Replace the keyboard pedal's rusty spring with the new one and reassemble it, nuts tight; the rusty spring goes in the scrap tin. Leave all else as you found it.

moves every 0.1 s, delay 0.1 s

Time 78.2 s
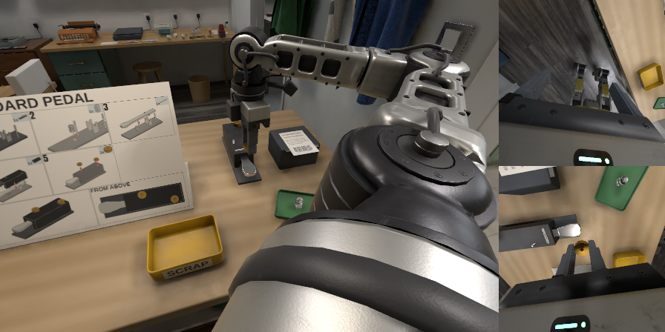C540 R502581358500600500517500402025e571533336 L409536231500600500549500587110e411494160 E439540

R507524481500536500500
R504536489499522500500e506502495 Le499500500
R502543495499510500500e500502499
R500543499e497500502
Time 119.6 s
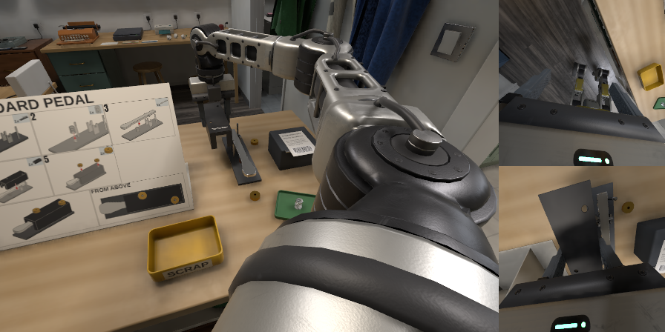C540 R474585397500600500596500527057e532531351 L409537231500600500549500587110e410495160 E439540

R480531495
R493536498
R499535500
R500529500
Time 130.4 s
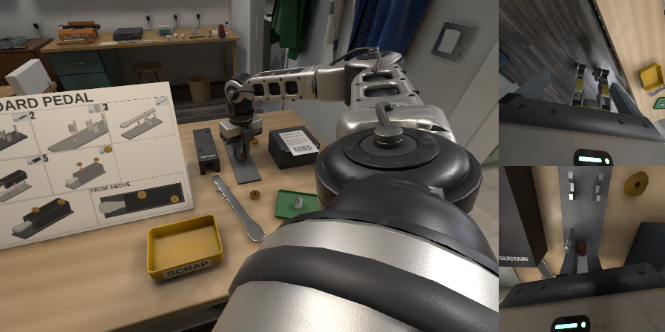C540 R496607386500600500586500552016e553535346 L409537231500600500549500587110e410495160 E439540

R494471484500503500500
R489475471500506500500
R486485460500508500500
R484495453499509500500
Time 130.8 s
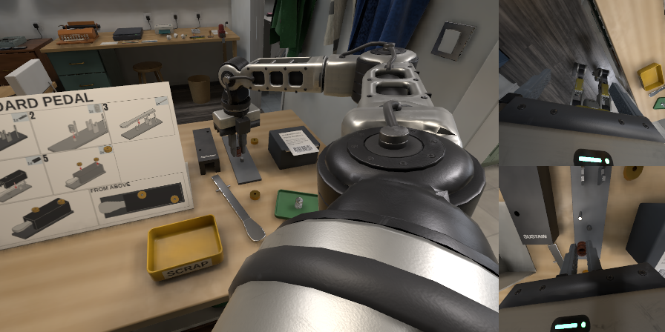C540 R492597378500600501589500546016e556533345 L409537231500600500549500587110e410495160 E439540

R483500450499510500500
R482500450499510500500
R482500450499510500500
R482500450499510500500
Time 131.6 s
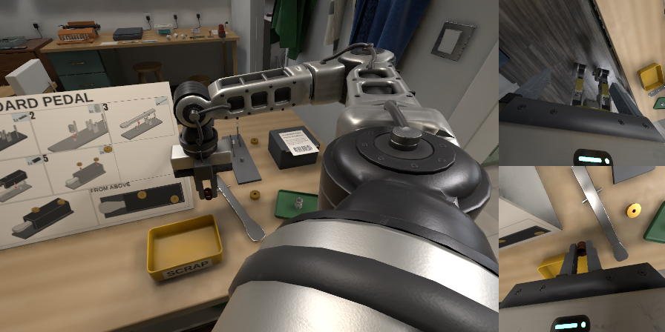C540 R477596335500600501598500518016e549534348 L409537231500600500549500587110e410495160 E439540

R483500453499509501500
R485500458499509500500
R489500468500507500500
R492500479500505500500
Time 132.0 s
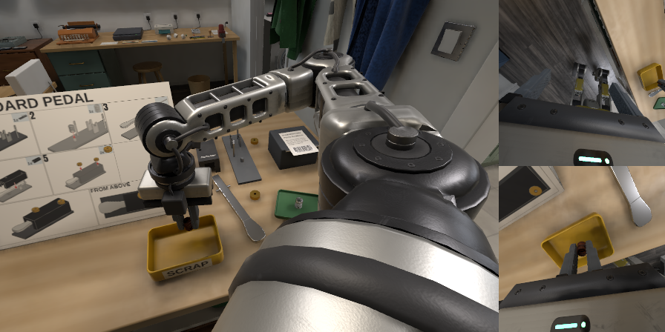C540 R470597316500600500600500505016e535537351 L409537231500600500549500587110e410495160 E439540

R496500490
hold
hold
R500500500
hold
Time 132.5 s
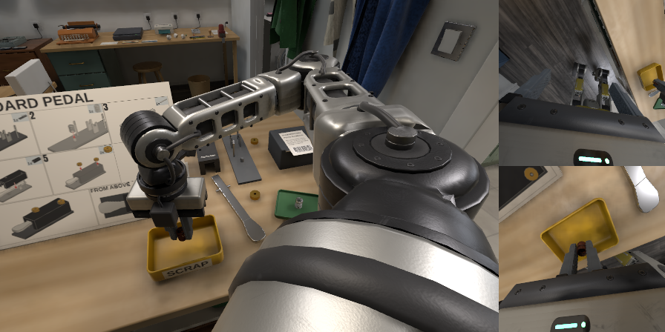C540 R469597312500600500600500502016e529538351 L409537231500600500549500587110e410495160 E439540

hold
R499511503
R498521505
R498525504e499504500
R499524501
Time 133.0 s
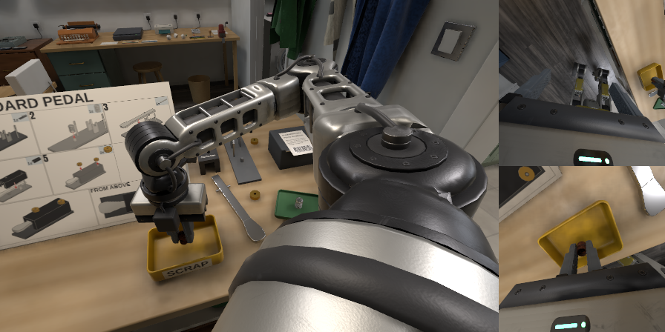C540 R468602314500600500600500502016e529539351 L409537231500600500549500587110e410495160 E439540

R500519500
R500513500
hold
R500501500
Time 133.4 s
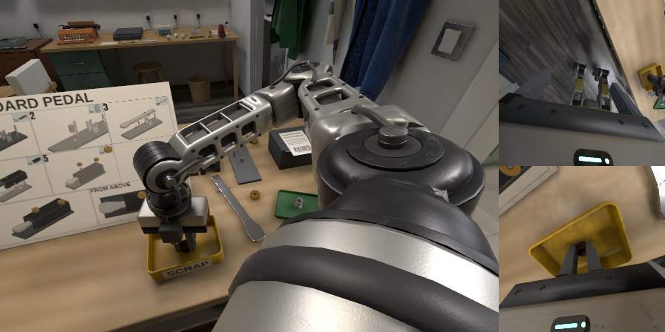C540 R468610314500600500600500502016e528541351 L409537231500600500549500587110e410495160 E439540

hold
hold
R500500500500500500515
hold
hold
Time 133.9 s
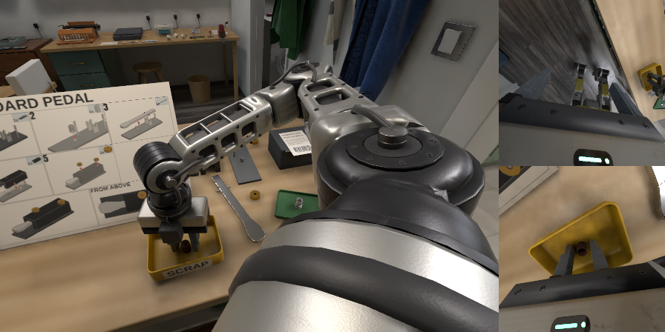C540 R468610314500600500600500502031e528541351 L409537231500600500549500587110e410495160 E439540

hold
R500494500
R500484500
R503474503500501500500
R507468506500503500500
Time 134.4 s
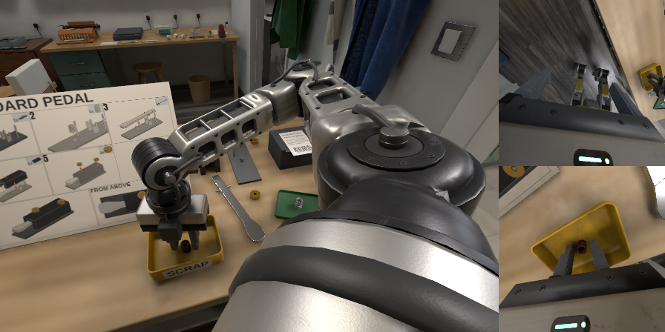C540 R468607314500600500600500502031e529540351 L409537231500600500549500587110e410495160 E439540

R517473514500507500500
R528488524500511500500
R536499531500515500504
R539503532499516500500
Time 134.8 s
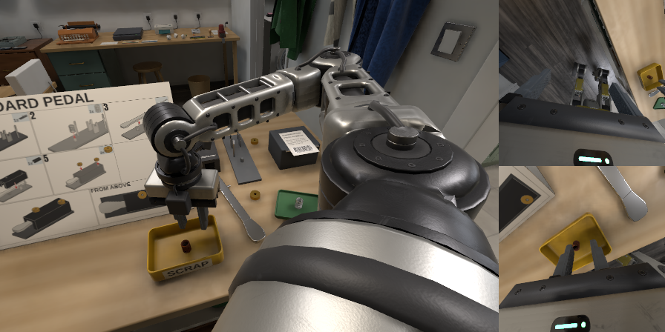C540 R475596320499600500600501492031e541536350 L409537231500600500549500587110e410495160 E439540

R541503530500516500500
R543502528500516499500
R544502524500516499500
R545502520500516500500e546493467
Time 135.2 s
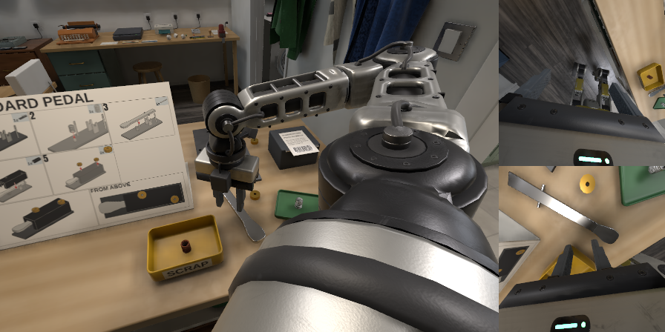C540 R493597333500600500595500468035e564532341 L409537231500600500549500587110e410495160 E439540

R548502515500516500500
R549502511500516500500
R548502508500516499500
R545502507500515499500
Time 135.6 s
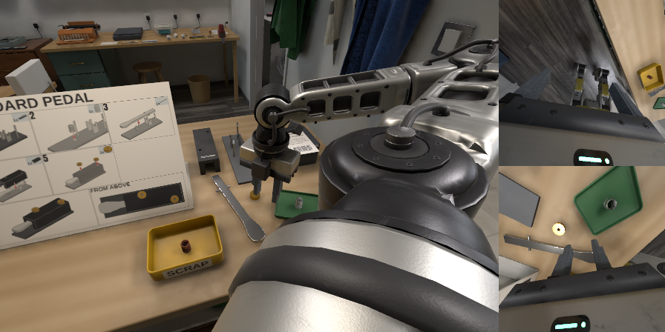C540 R513598340499600500584500446035e583528325 L409537231500600500549500587110e410495160 E439540

R538502506500512499500e522495466
R527501504500508500500
R516500503500505500500
hold
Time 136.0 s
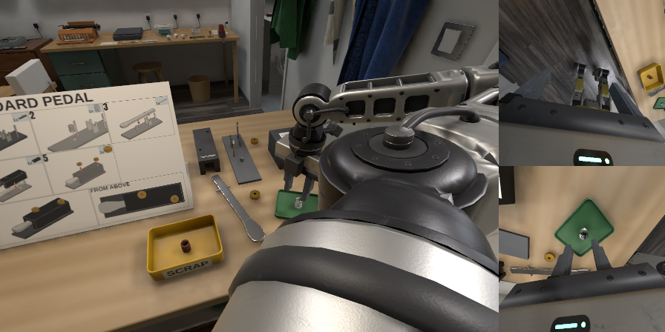C540 R529600344499600500574500433035e592526313 L409537232500600500548500588110e411495161 E439540

hold
hold
R500500500
hold
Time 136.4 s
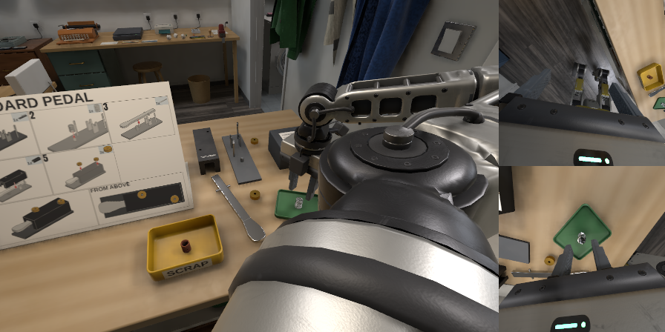C540 R531599342500600500572500431035e592525309 L409536231500600500549500587110e410495160 E439540

hold
R500508500
R501515501
R501519501
R500518500
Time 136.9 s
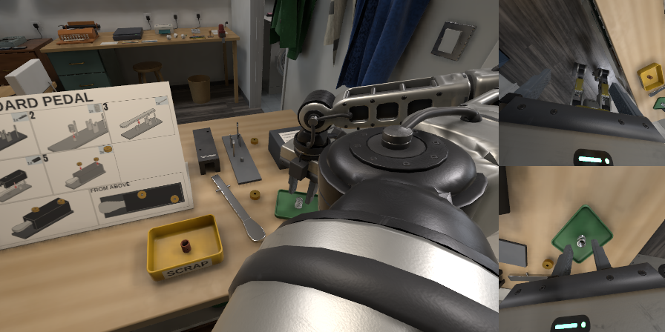C540 R531603342500600499572500431035e592525310 L409536231500600500549500587110e410495160 E439540

R500516500
R500512500
R500507500
R500502500e500503500
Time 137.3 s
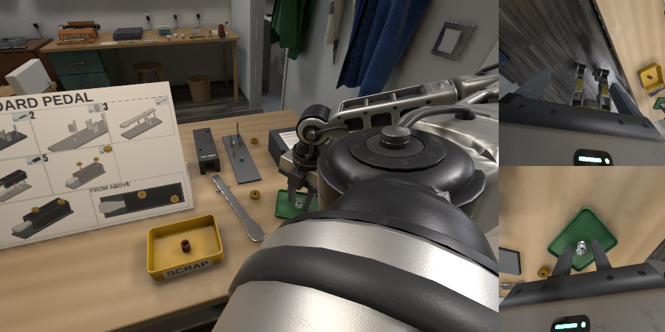C540 R531609342500600499572500431035e591525313 L409536231500600500549500587110e410495160 E439540

Re501502499
hold
hold
R499500500501500500474
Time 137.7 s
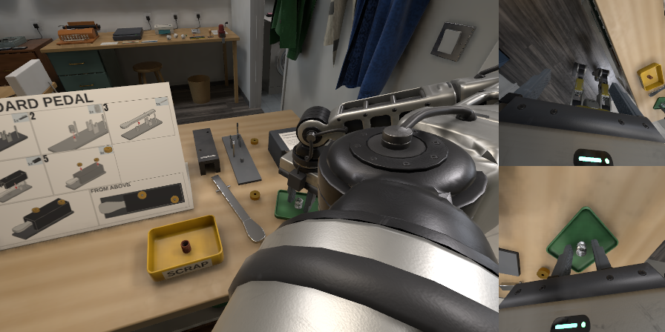C540 R531610342500600499572500431035e591526313 L409537231500600500549500587110e410495160 E439540

hold
hold
hold
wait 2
R499489502500499500500
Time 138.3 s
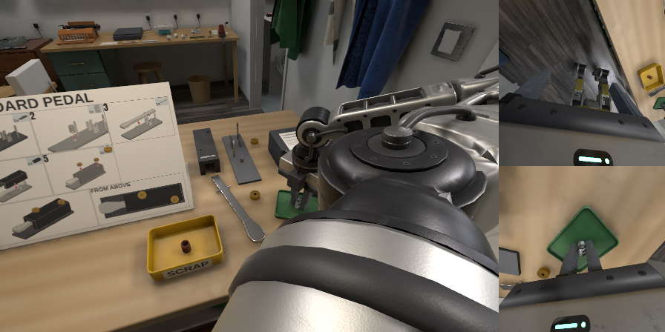C540 R531610342500600500572500431017e591526313 L409537231500600500549500587110e410495160 E439540

R496480506500496500500
R486484517499488500500e491505515
R475493530499479500500e482510531
R469498538500475500500e473509539
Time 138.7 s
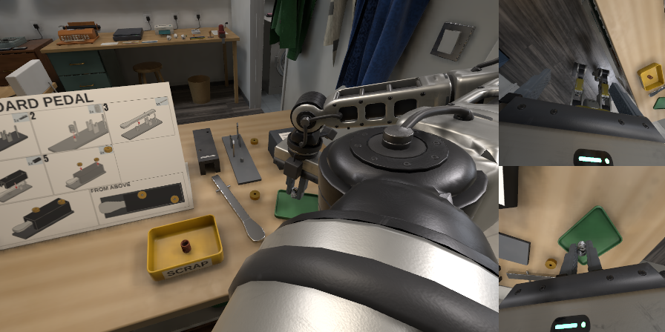C540 R527605349500600500581500441017e590527317 L409537232500600500548500588110e411496161 E439540

R468499539501474500500e471508537
R468500539501473500500e469509534
R467500539501473500500
R468500539500473500500
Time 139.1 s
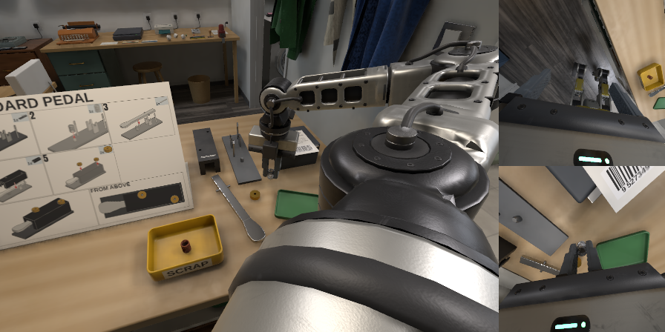C540 R513603365500600500597500476017e577530331 L409537231500600500549500587110e410495160 E439540

R469499539501474500500
R471499536501475500500
R474500532501477500500
R480500524501483500500
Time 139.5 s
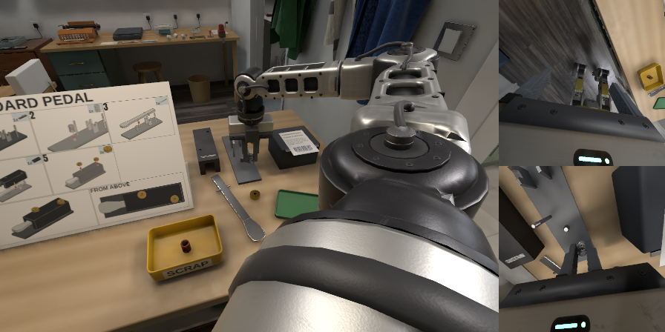C540 R500603380500600500599500514017e562533342 L409536231500600500549500587110e410495160 E439540

R487500516501489500500
R494500508
R498500502500498500500
hold
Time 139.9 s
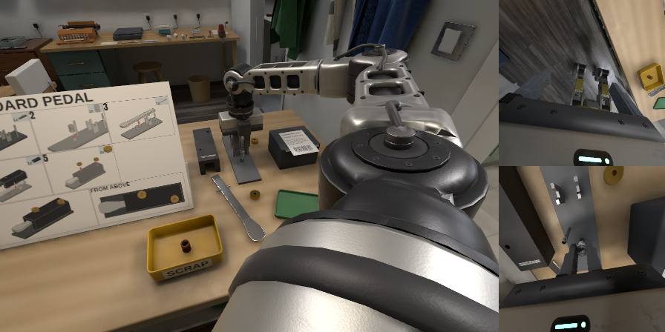C540 R495603386500600500596500528017e554534346 L409536231500600500549500587110e410495160 E439540

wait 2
R501501500
R501503500
R501505500
R500506500
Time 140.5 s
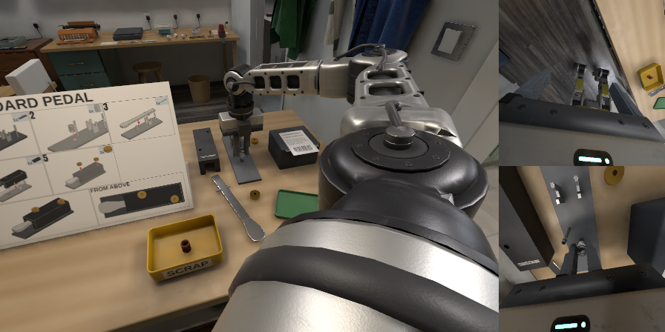C540 R496604386500600500596500528017e554534346 L409536231500600500549500587110e410495160 E439540

R499506500
R499505500
R500505500
R500505500
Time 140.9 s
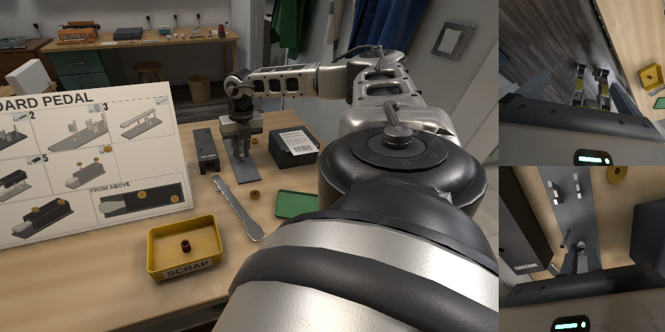C540 R496606386500600500596500528017e553534346 L409536231500600500549500587110e410495160 E439540

R500505500
R500505500
R500504500
hold
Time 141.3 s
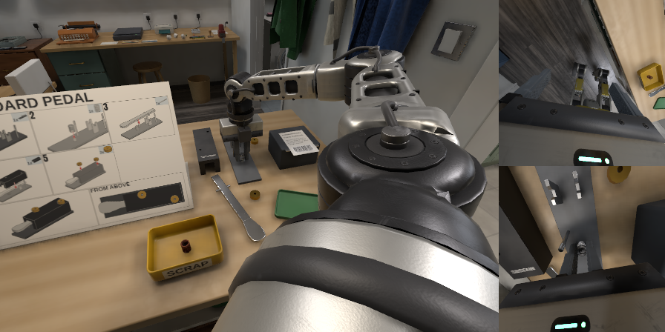C540 R496608386500600500596500528017e553535347 L409536231500600500549500587110e410495160 E439540

R501501500
hold
hold
R500501500500500500513
hold
